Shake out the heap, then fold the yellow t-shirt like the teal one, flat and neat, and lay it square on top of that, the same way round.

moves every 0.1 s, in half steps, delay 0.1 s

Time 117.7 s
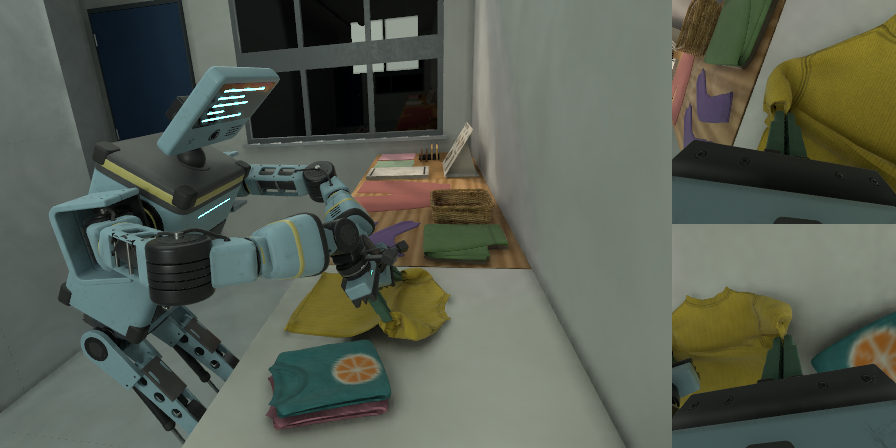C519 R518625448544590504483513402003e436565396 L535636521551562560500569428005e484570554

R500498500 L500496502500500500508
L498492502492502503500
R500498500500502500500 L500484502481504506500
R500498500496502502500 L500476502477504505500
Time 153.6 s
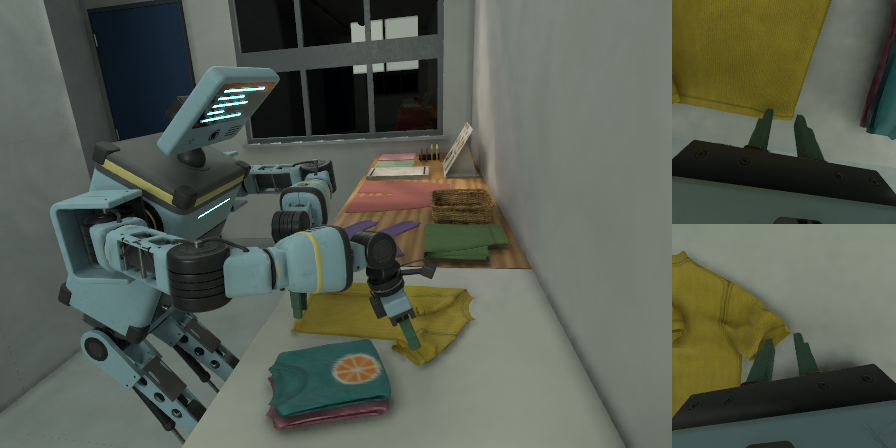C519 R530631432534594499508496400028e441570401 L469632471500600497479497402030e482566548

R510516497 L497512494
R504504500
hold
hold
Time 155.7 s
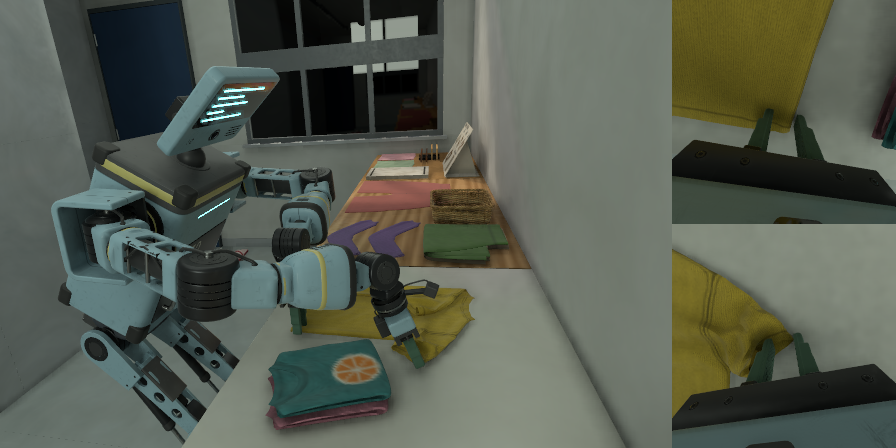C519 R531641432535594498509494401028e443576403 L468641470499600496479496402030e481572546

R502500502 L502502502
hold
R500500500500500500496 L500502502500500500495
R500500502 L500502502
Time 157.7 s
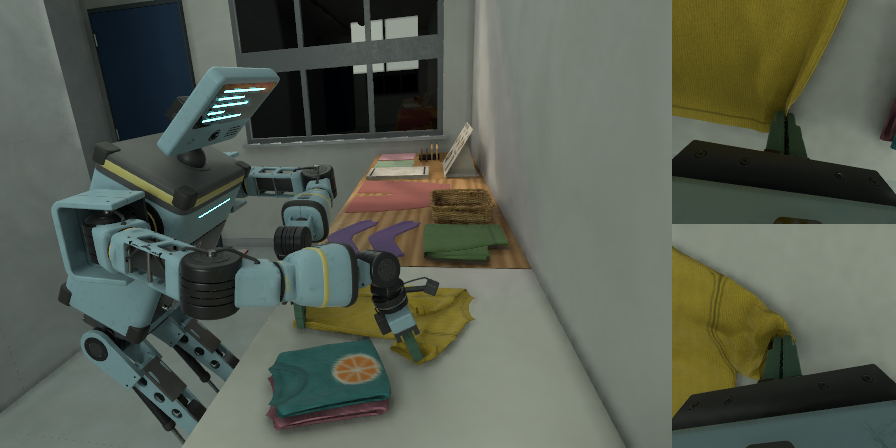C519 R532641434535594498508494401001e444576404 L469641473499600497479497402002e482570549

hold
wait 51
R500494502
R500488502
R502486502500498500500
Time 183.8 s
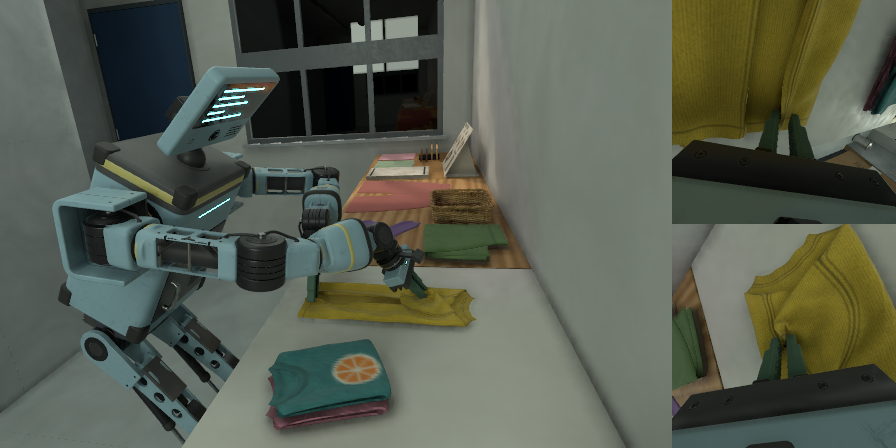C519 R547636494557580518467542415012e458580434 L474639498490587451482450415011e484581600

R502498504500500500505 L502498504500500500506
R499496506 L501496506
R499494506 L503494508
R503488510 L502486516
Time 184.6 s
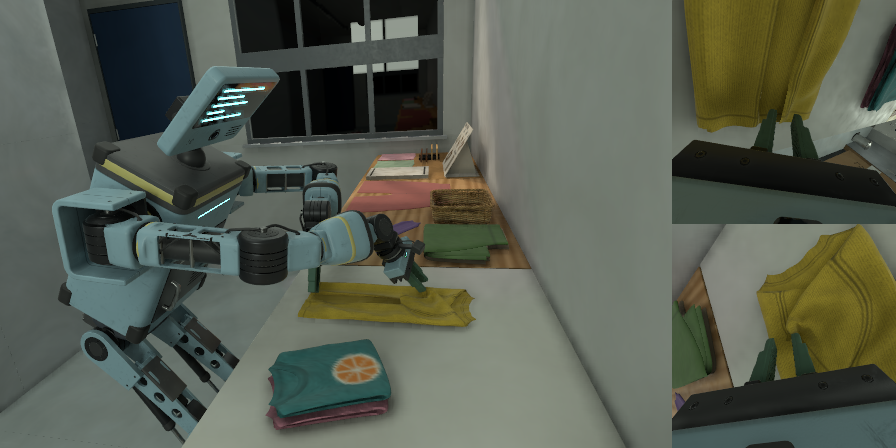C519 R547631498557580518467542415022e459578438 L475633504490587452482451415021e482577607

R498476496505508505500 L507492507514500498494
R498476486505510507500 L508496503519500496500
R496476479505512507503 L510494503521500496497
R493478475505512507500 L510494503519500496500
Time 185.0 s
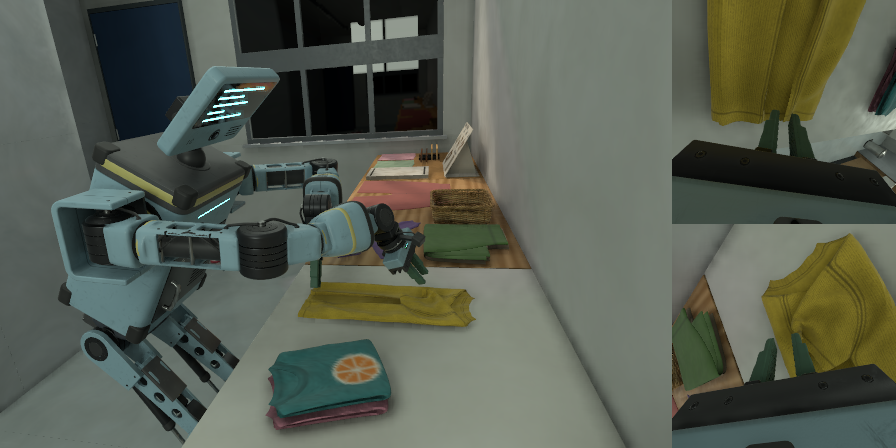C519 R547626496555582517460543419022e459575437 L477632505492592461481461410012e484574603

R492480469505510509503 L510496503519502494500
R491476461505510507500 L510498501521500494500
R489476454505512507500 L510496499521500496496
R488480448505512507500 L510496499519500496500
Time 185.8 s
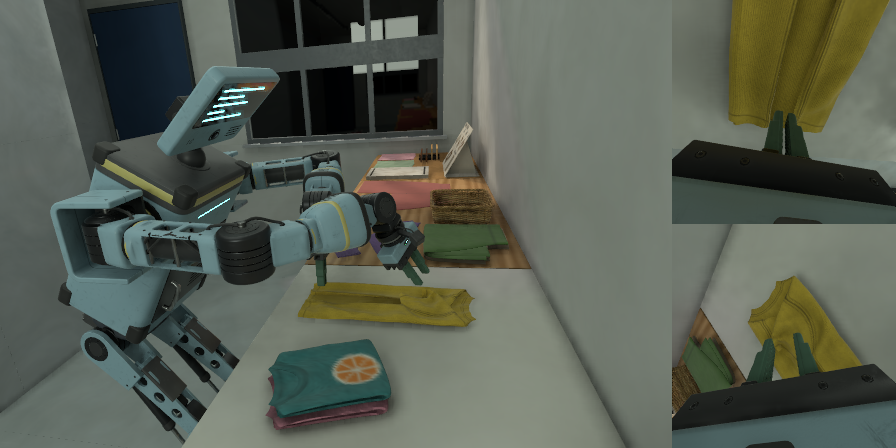C519 R542616475548586514443544431027e455570423 L481630505497599490479489403000e487566588

R483480421505510507500 L513500492519500496500e501480458
R488488450
R496498483
L500500502500500500500
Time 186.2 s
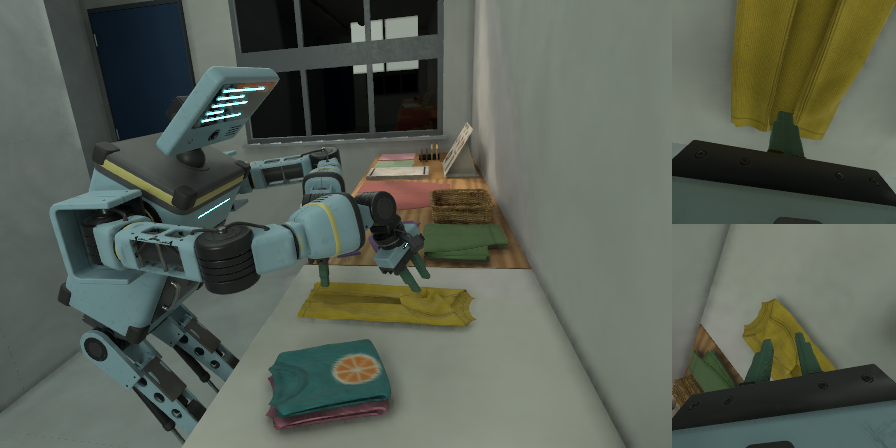C519 R539613462546588514437543435031e450569413 L483630504500600500479500402000e487563580

hold
L500500498
hold
hold
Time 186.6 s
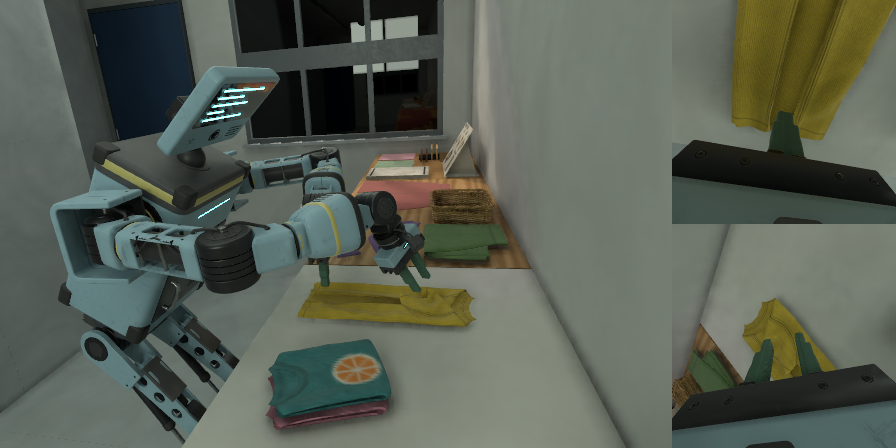C519 R540613462546588514437543435031e450569413 L483630504500600500479500402000e487563580

hold
L500522500
L500542498
L500542498
L500532498
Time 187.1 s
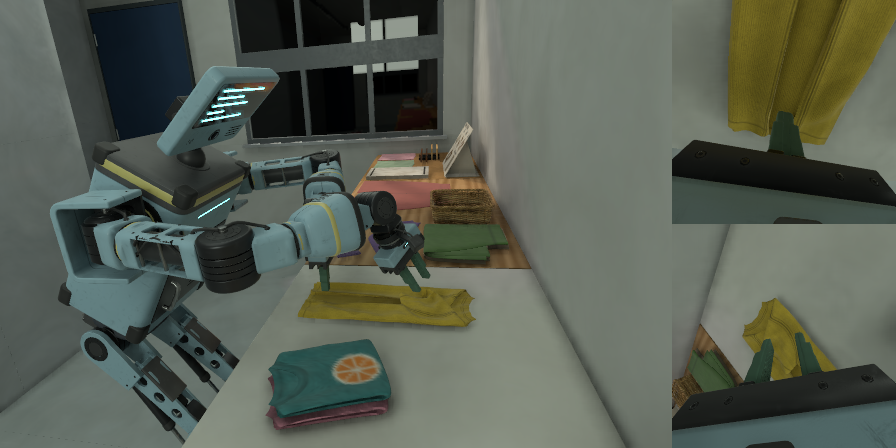C519 R540613462546588514437543435031e450569413 L483635504500600500479500402000e487565579

L500522498
L500514500
L500510500
L500508500
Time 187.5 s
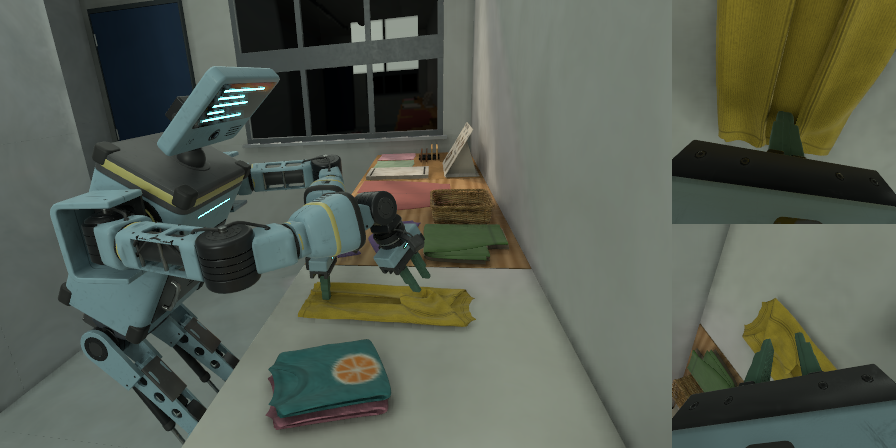C519 R540613462546588514437543435031e450569413 L483640503500600500479500402000e488569578

hold
hold
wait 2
L500502500
L500504500
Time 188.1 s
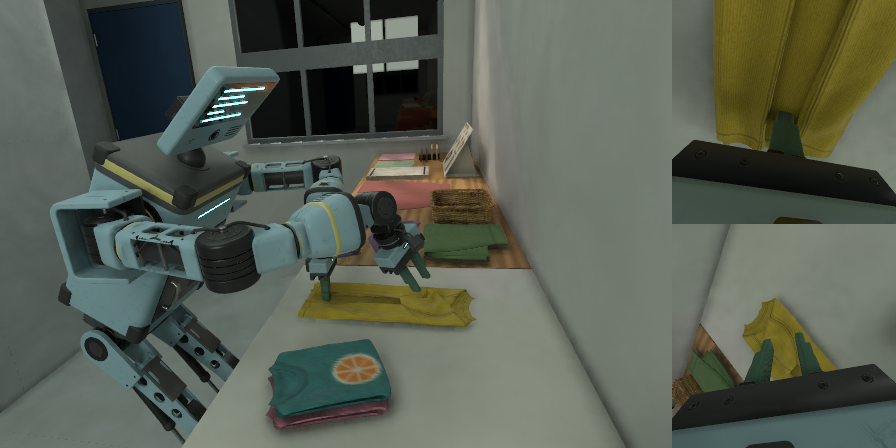C519 R540613462546588514437543435031e450569413 L483641503500600500479500402000e488569578

L500504502502500498500
L500504502
L500504500500500500500
L496504502
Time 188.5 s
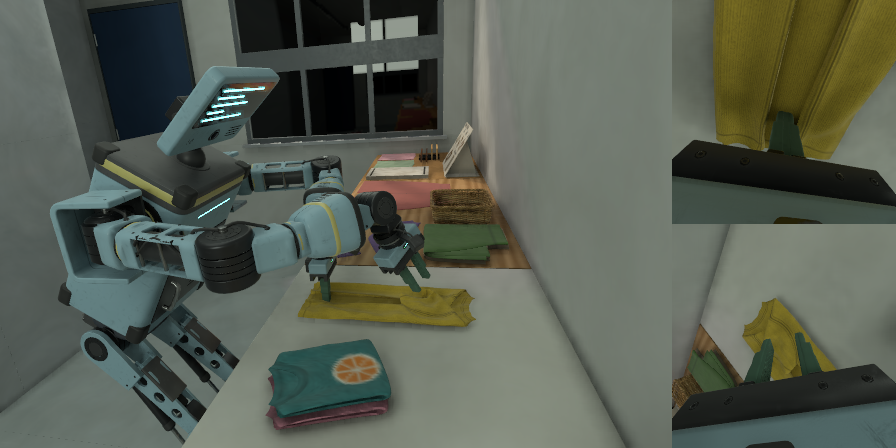C519 R540613462546588514437543435031e450569413 L483642503501600500479501402000e488569578

L492504503
L483504504
L475504507
L469504508
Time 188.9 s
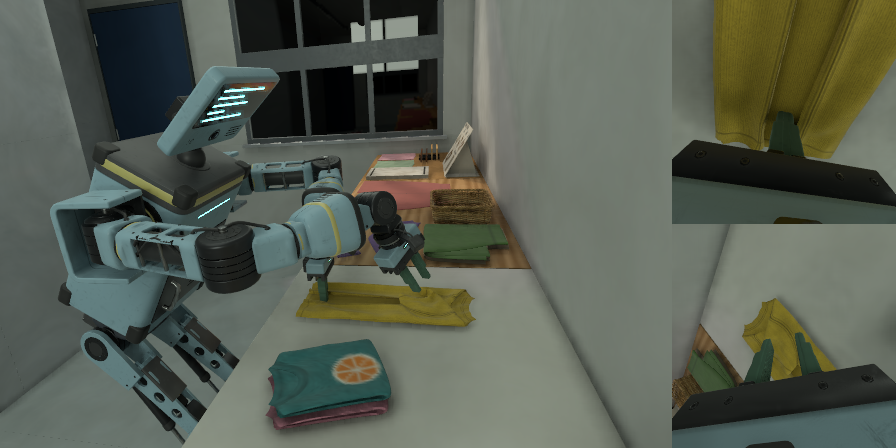C519 R540613462546588514437543435031e450569413 L481642504500600500479500402000e488569578

L467504510
L465504510
L465504510
L467504508
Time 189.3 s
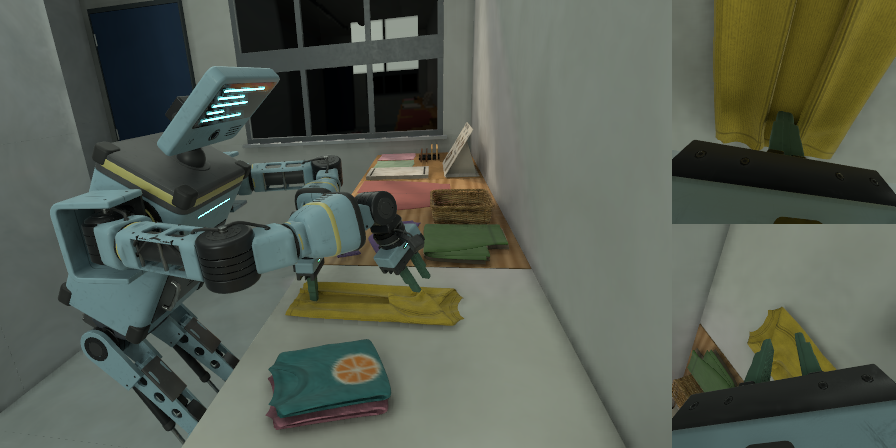C519 R540613462546588514437543435031e450569413 L474641506501600500479500402000e488569579

L471504509
L473504507
L473504507
L471504507
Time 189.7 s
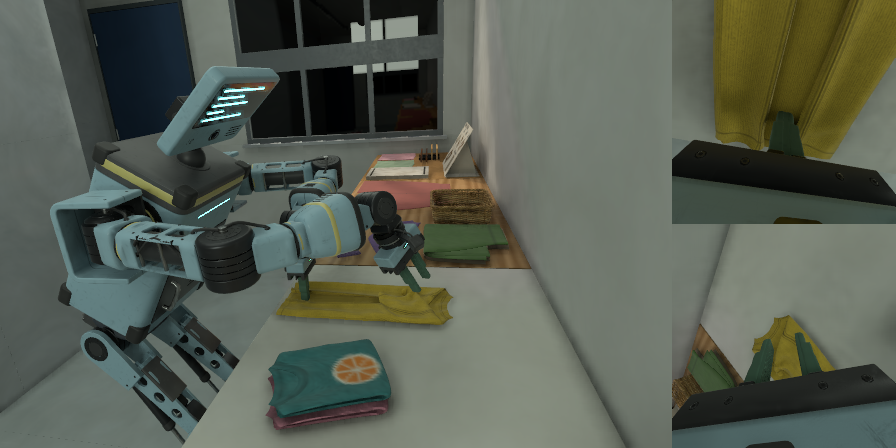C519 R540613462546588514437543435031e450569413 L468641507501600500479500402000e488569579

L473504507
L473504507
L473504507
L473502507
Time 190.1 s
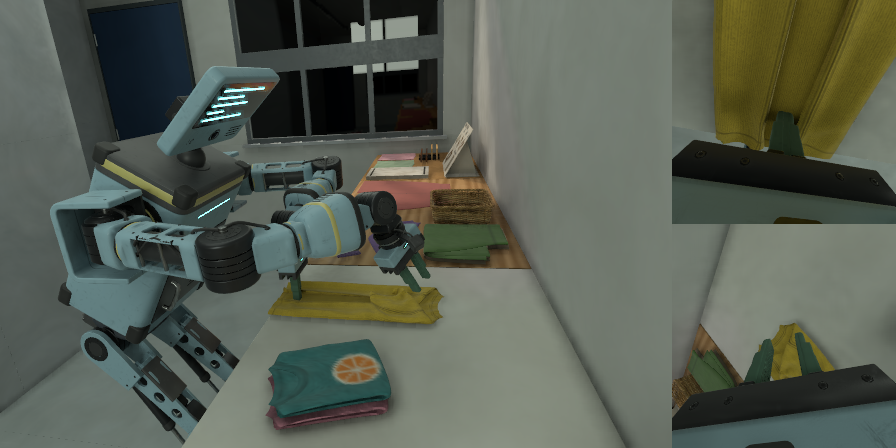C519 R540613462546588514437543435031e450569413 L462641508501600500479500402000e488569579

L473504507
L479504506
hold
hold
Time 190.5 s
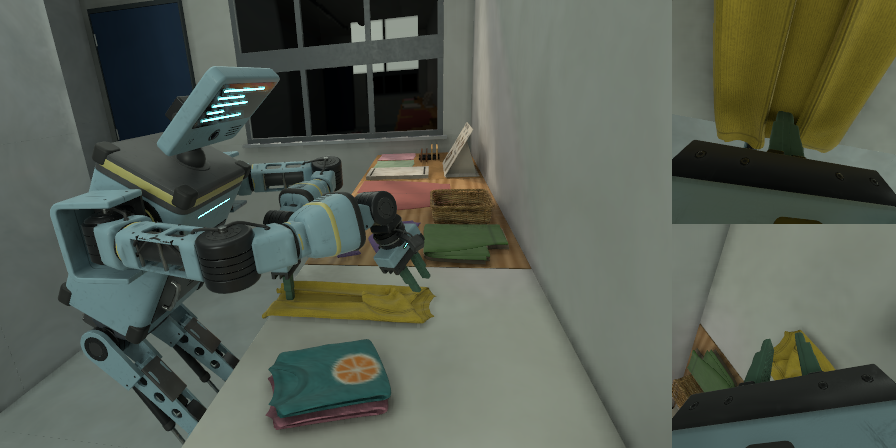C519 R540613462546588514437543435031e450569413 L458641510501600500479500402000e488570578

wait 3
L494504501
L490504503
L490504503
L492504501
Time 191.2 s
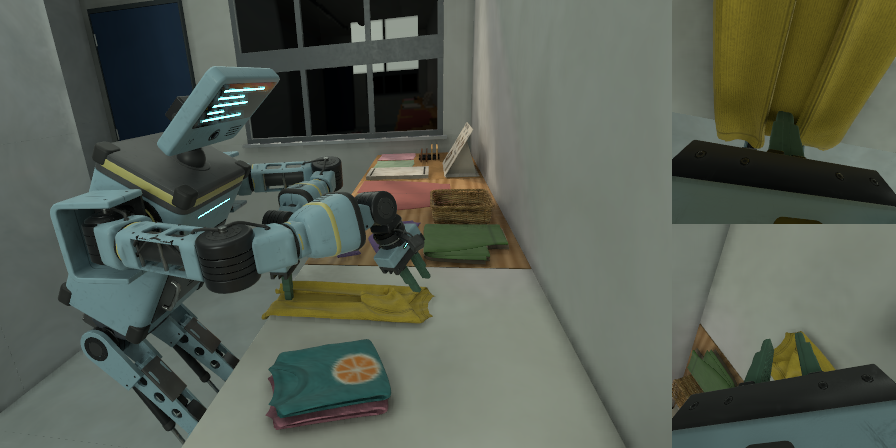C519 R540613462546588514437543435031e450569413 L457641510500600500479500402000e488570578

L494500501
L496496502
L498490500
L500482500500498500514
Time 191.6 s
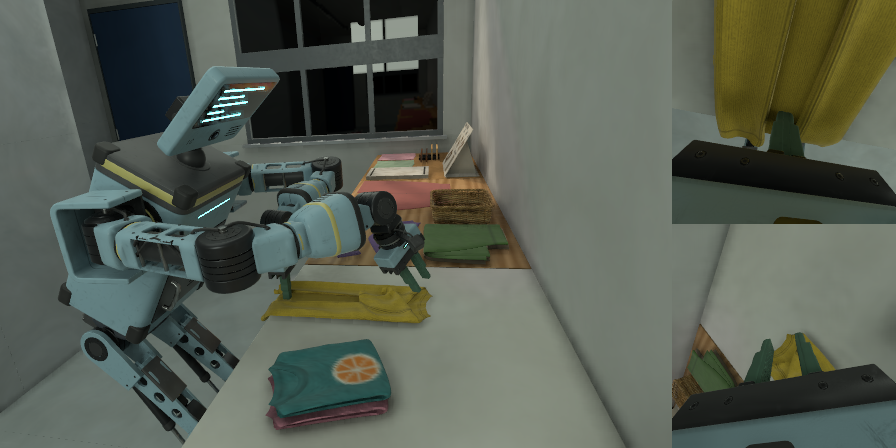C519 R540613462546588514437543435031e450569413 L456641510500600500479500402000e488570578

L506472503500492500506
L514464504500486500505
L522462505500482500500
R500500500502502500500 L528466505500480502503
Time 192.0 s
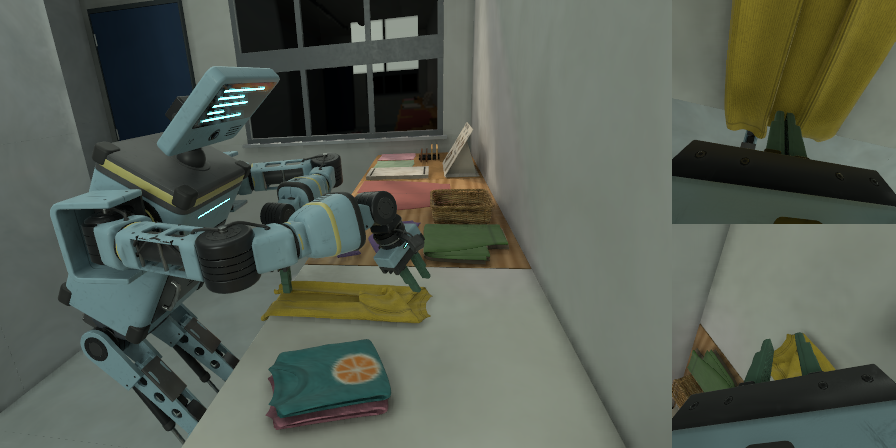C519 R540613462546588514437543435031e450569413 L457635510500600500485500401006e487567579

R500502500503508504500 L532474506500476504500
R498502500507516509500 L534484504500472504503
R498502502507518509500 L540488503497468506500
R498504500507520509500 L544488503495468505503
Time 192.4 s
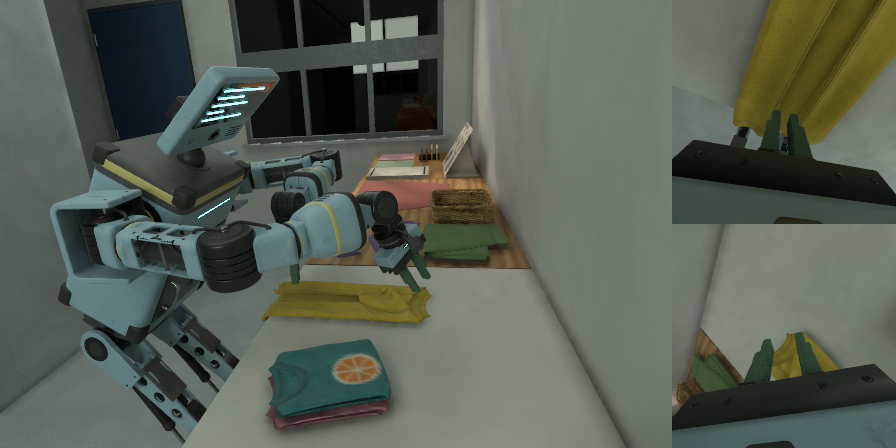C519 R539613462544589514432543441031e450569414 L464629512498600500503500400011e487564584

R500504502509520511500 L548488506497468506500e497492528
R500504502509518511500 L554488505497468506500
R498506502507518509500 L558490505497468506500
R498508502507520509500 L558492505497468506505
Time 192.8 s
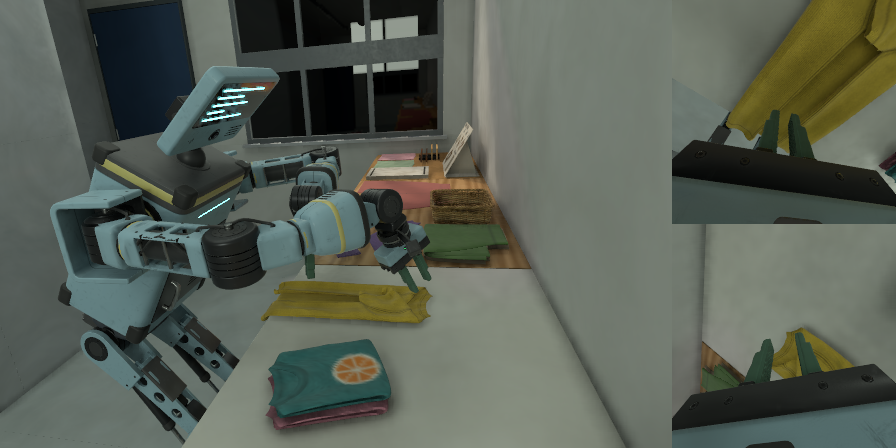C519 R539614462539591513421540454031e452568416 L474627513494600496527498404014e486563590

R498508502509520511500 L560490503497468506500
R500508504509518511500 L562492504497468506503
R500508504507518509500 L564494504497468506500
R498508504507518509500 L564494504496468503503
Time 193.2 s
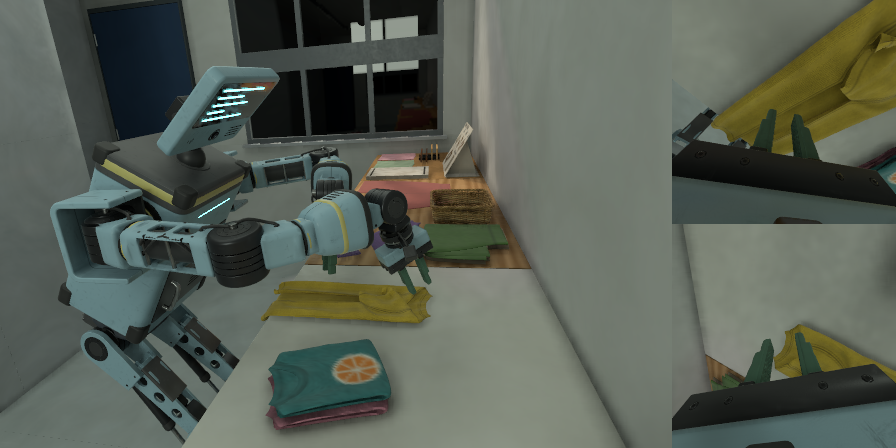C519 R539615463534593513412536469031e453569419 L488625514491599492550498414022e486564594

R498510504509518509500 L564494504496468503500
R500510504509518509500 L562496502497468506503
R499510506507520509500 L560496501497468506500e500496496
R499512506507520511500 L558496501498468504500
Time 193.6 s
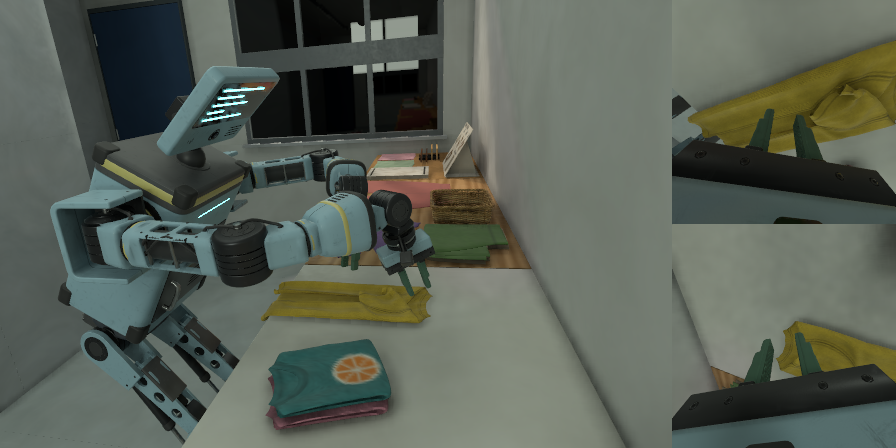C519 R538618464529595515406531483031e454570421 L502624514489599487570499429028e486566595

R499512506507518511500 L554496501498468504500
R499512506509518509500 L550500500497468506500
R499514506509520509500 L551502498495472505500
R499514506507518509500 L547502496496476503505
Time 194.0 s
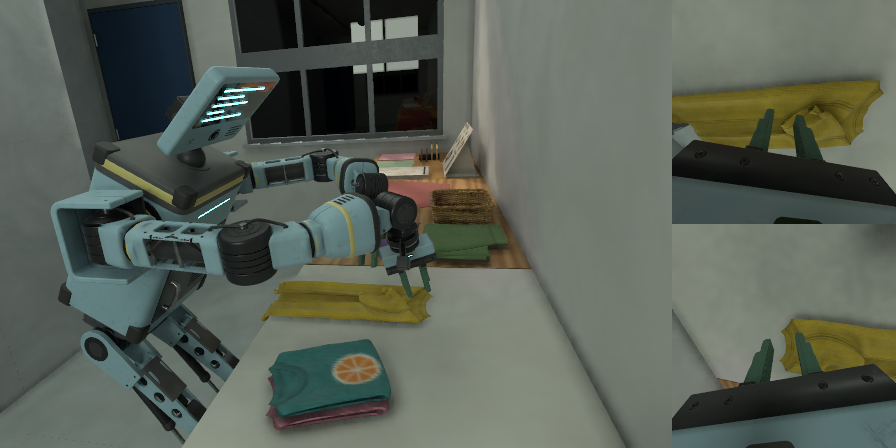C519 R538620465524596516403524499031e455571424 L514623515489598483585501448028e486566593

R499514508507518509500 L545502495498476502500
R499514508509520509500 L545506495498476502500
R499514508509518509500 L545510491498478502500
R501516506507518511500 L546510489498478502505
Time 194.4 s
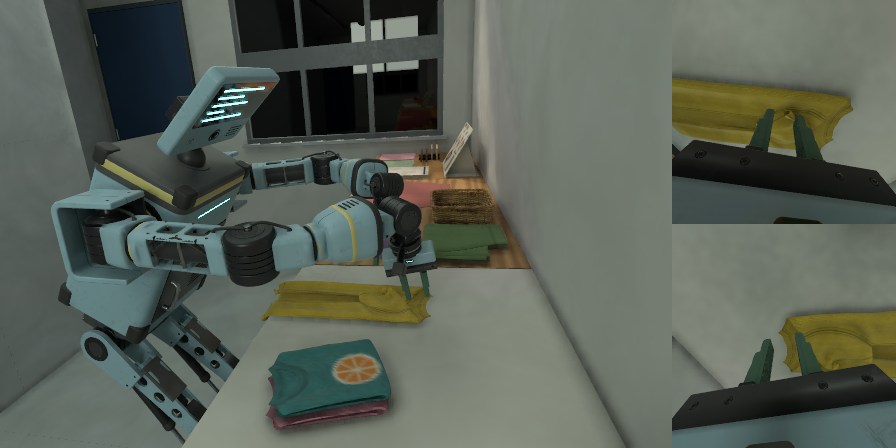C519 R538623467519596519403517515031e456573427 L524624514490597478594502465028e487567589

R501518508507518511500 L544512487498476502505
R499516508507520509500 L542514487498476504500
R499516508509520509500 L540514487498476504500
R499516508509518509500 L542516485496476502500
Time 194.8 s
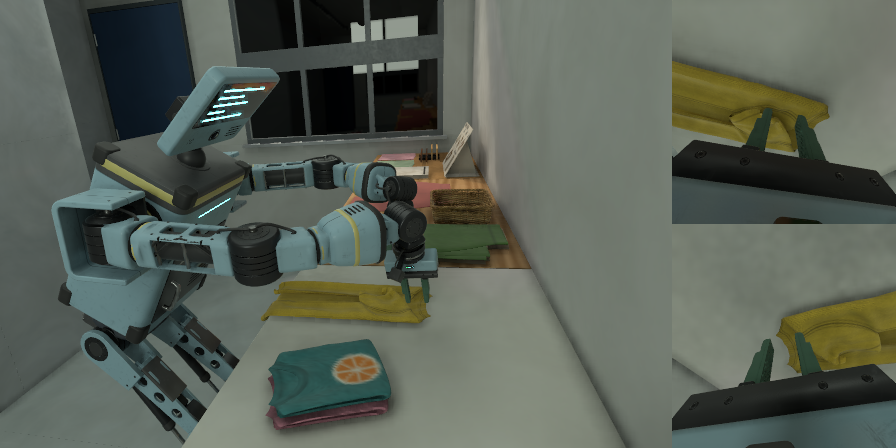C519 R538627469514596522405507532031e458575431 L535627511491596475599505484033e488570580

R499518510507518509500 L540518483496476502500
R501518510507518511500 L540518483498476502503
R501518510509518511500 L538520483498478502500
R501516508507518509500 L534520482498480502496
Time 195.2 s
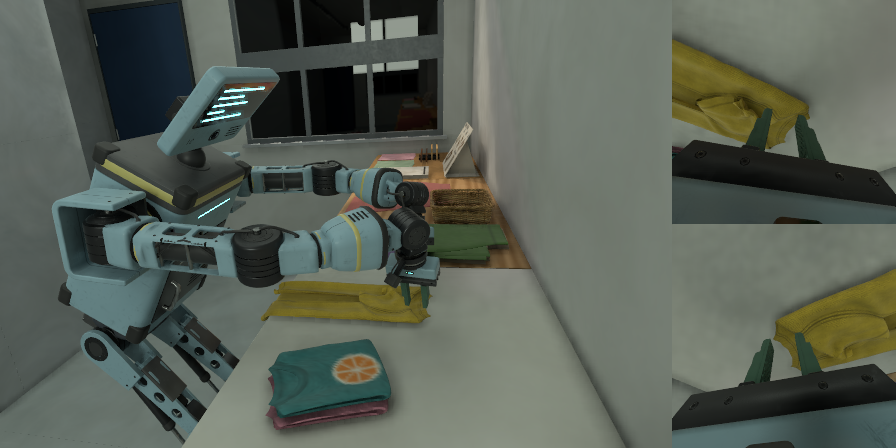C519 R538631470511596526410498543031e458577434 L543630508494596472600506500035e487573573

R500510504503512504500 L522512489498486502500
R500504502
hold
hold
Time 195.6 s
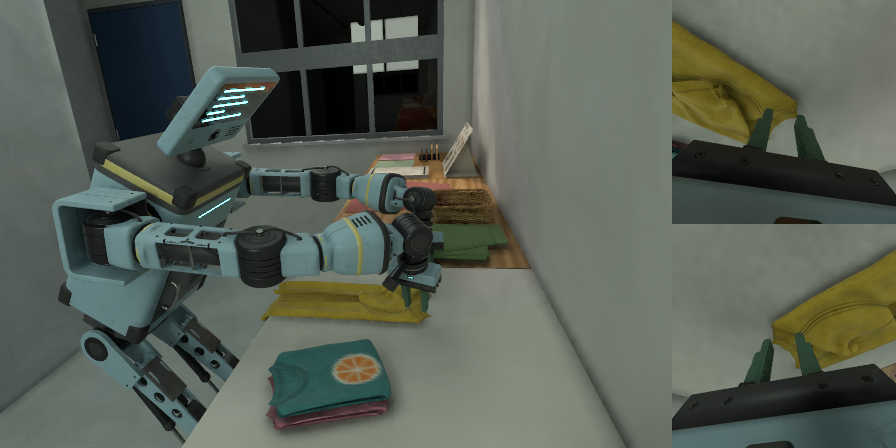C519 R538633472509595529414493551031e459578436 L548633506496595470599508510031e486575565

hold
hold
R502510496502500500500 L502510500
R503518494502500502500 L504518500502500502500
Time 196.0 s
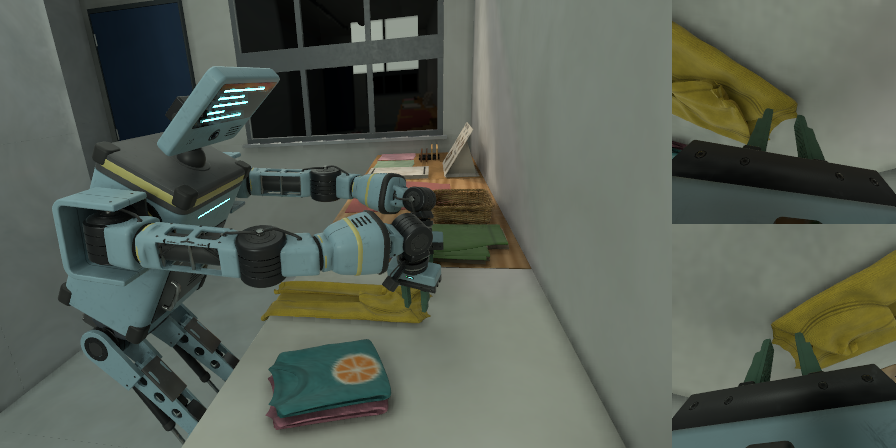C519 R538633472509595529414493551031e459578436 L548633506496595470599507510031e486575565

R505522495 L506522499
R504520497502498502500 L504518497500500502500
R502516498502498502500 L502516500500500502500
R500512500502500502500 L500514500500500502500
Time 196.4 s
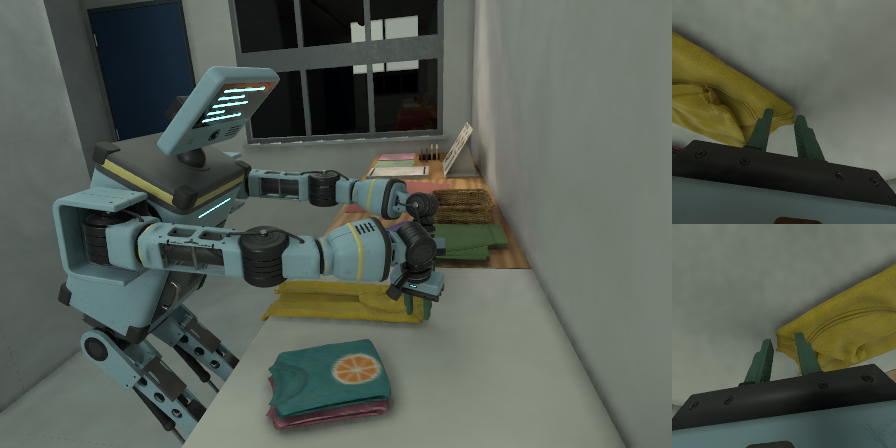C519 R539638470507595530414491550031e459580440 L549638506494595470599509510031e485577560

R500510498 L500512500500500502500
R500510498 L500510500
R502508500 L500508500
R500506500 L500506498
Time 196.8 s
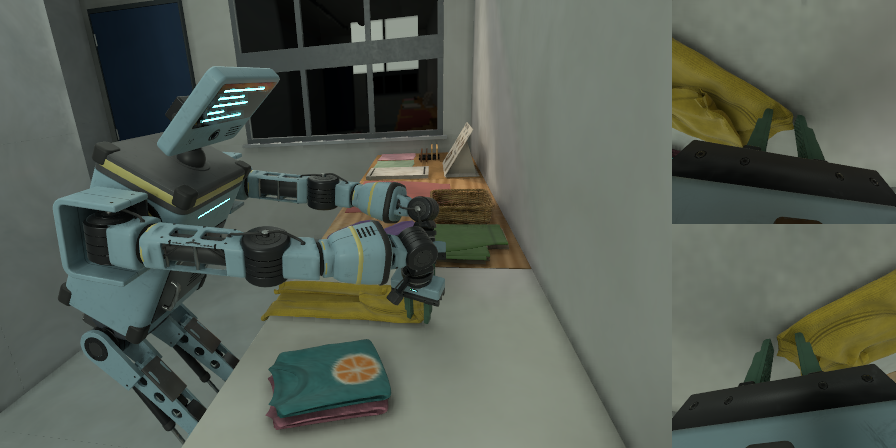C519 R539640470506595531414490550031e459581442 L549640506493595470599510510031e484579557

R500504500 L502504500
R500504500 L500504500
L500502500
R500502500
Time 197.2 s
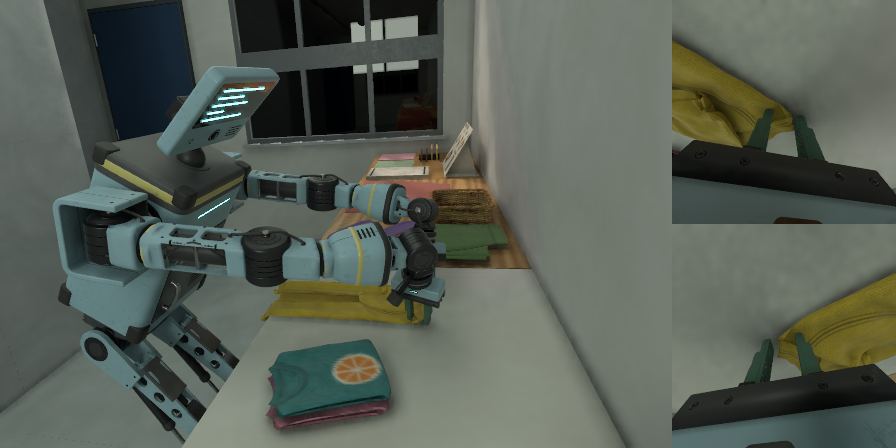C519 R539641470507595531414490550031e460581443 L549641506493595470599510510031e484579556

hold
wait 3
R500504502 L500504498
L500506498
R502504500
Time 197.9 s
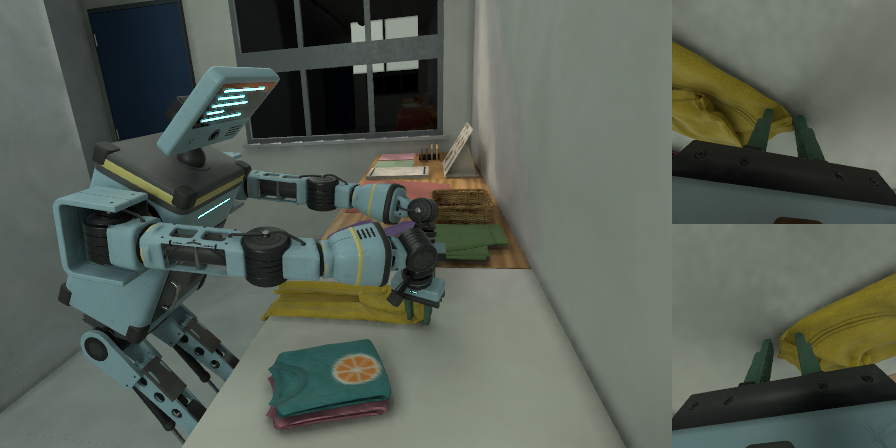C519 R539641470506595530414490550031e460581443 L549641506493595470599510510031e484579555

R502506500
L500506500
R500506500500500500494 L500508498500500500494
R500506502
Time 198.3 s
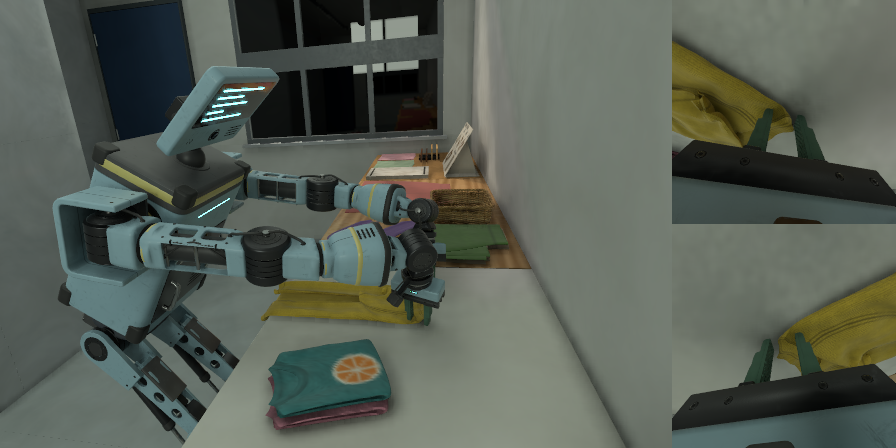C519 R539641470507595530414490550031e460581443 L549641506493595470599510510031e484579555

R500506502500500500491 L498506498500500500494
R500506502 L496506500
R498506502500500500495 L496508502500500500495
R496508503 L496508500
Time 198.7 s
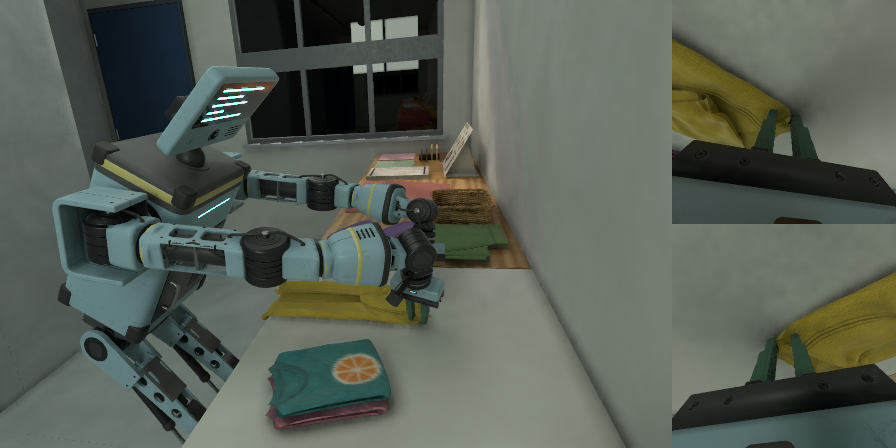C519 R539641471507595530414490550021e459582442 L548641505494595470599510510020e484579557

R496508502500500500494 L496508500502500500495
R496506502 L494506499
R496508502500500502497 L496508500500500500497
R496508502 L494508499
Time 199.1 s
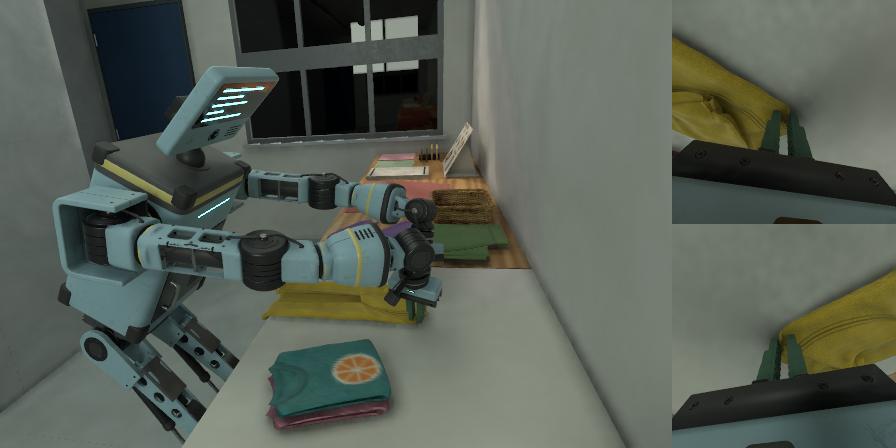C519 R538641471507595531414490550010e459582440 L547641505493595470599510510011e485579560

R496508502 L494506501
R496508502
L498508500502502500495
R498506500
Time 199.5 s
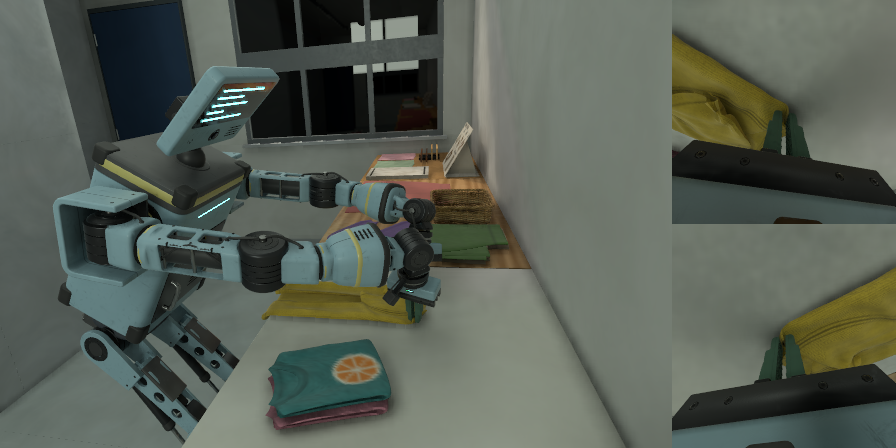C519 R537641472506595531414489550007e459582438 L546641505494595470599510510007e486579563

L500508502
hold
hold
hold
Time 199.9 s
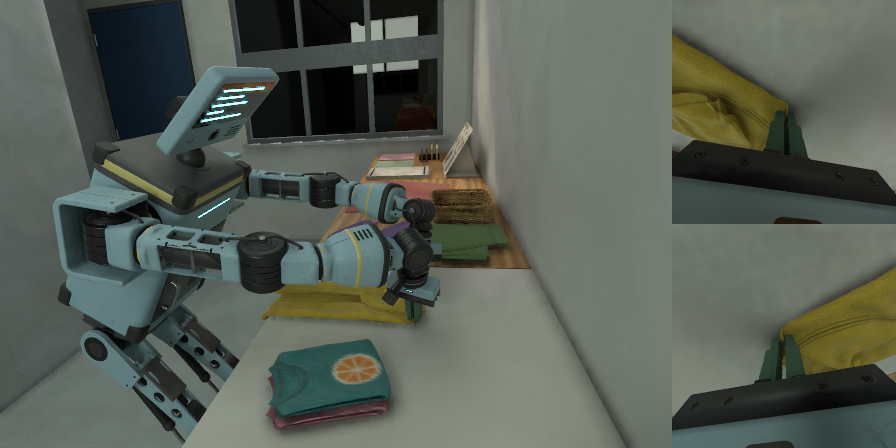C519 R537641472506595531414489550007e459582438 L546641505493595470599510510003e486579563

L500506502500498502500
R500504500498500500500 L500504502
R500502500 L500502502
R500498500 L500500502
R498494500500498500500 L500494502
